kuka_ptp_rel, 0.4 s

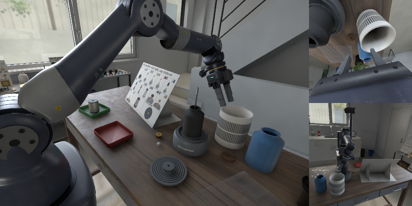R joints 2 58 40 -29 80 -90, 689 -123 208, 3 -48 -88, 100 6 0, 61. Torso joints 570. Base. Camera 104 -372 438, 59 70 -40, 77 -64 3

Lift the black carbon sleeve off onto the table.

PTP_REL {A1 -8.19, A2 -4.59, A3 5.36, A4 0.64, A5 5.62, A6 12.25}
